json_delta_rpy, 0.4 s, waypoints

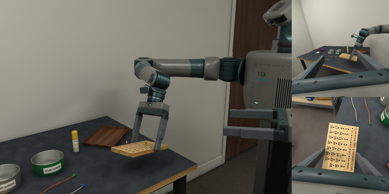R 619 -275 103, 47 14 -87, 2 -99 -15, 120. L 593 56 277, 37 -93 -9, -93 -37 2, 128. Camera 1237 386 545, -66 -70 -27, -72 69 -2

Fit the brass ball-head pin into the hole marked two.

{"right": {"position": {"x": -7.2, "y": 3.9, "z": 14.0}, "rotation": {"roll": -1.4, "pitch": -4.8, "yaw": 25.8}, "grip": 0.80}, "left": {"position": {"x": 8.1, "y": -49.5, "z": -10.0}, "rotation": {"roll": 7.4, "pitch": 1.1, "yaw": -7.9}, "grip": 0.45}}
